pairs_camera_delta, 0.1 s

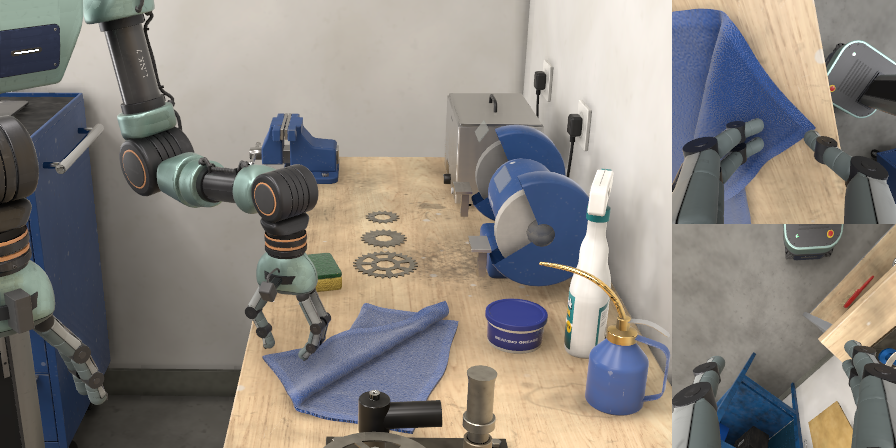R -284 170 839, 0 93 37, 72 -26 64, 126, tips 0 -75 146, 12 74 147, -12 74 147. L -71 175 1385, 0 93 37, -93 -14 34, 44, tips 0 31 145, 12 -30 146, -12 -30 147. Camera 710, 0 -93 -37

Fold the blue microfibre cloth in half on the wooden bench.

R: position x=+0 y=+0 z=+0 rotation rx=+0.1 ry=+0.0 rz=+0.1 | L: position x=+2 y=+11 z=+4 rotation rx=-0.1 ry=+0.1 rz=-0.1 thumb thumb_x=+0 thumb_y=+0 thumb_z=+0 index index_x=+0 index_y=+0 index_z=+0 middle middle_x=+0 middle_y=+0 middle_z=+0
